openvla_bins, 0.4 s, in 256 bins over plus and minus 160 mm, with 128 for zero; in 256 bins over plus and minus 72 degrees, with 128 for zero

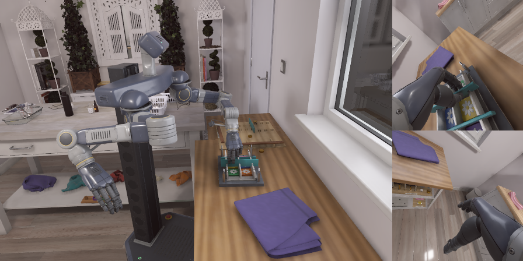R -298 235 893, 6 92 40, 79 20 -57, 96, tips 15 -12 123, 21 106 124, 4 106 125, -13 107 122, -28 104 102. L 174 150 1320, 7 92 38, 2 -38 93, 1, tips 14 -39 124, 24 -54 125, 6 -55 125, -10 -43 55, -22 -42 51. Base. Camera 755, -5 -92 -40

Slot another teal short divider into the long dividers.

128 128 128 128 128 128 255 128 128 128 128 128 128 128 128 128 128 128 128 128 128 128 129 135 131 128 128 128 0 128 128 128 128 128 128 128 128 128 128 128 128 128 128 128 128 128 128
